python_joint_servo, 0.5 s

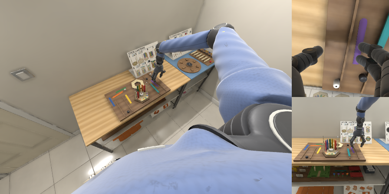R joints 85 41 -116 72 -60 4 12, 861 -435 66, 0 0 -100, -36 93 0, 73, tips 0 -49 177, 15 47 178, -15 47 178. Torso joints 871. Base. Head -20 55. Camera 126 -32 895, 53 -19 -82, -34 -94 0
arm.servo_j([1.477, 0.718, -2.033, 1.259, -1.047, 0.076, 0.218])
arm.gripper.move(0.073)
arm.move_thumb(0.000, -0.049, 0.177)
arm.move_index(0.015, 0.047, 0.178)
arm.move_middle(-0.015, 0.047, 0.178)
torso.move(0.871)
base.move(0.000, 0.000, 0.000)
head.move(-0.346, 0.962)

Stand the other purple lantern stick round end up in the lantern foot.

arm.servo_j([1.492, 0.736, -2.021, 1.323, -1.067, 0.052, 0.253])
arm.gripper.move(0.056)
arm.move_thumb(0.000, -0.040, 0.177)
arm.move_index(0.015, 0.038, 0.178)
arm.move_middle(-0.015, 0.037, 0.178)
head.move(-0.344, 0.961)
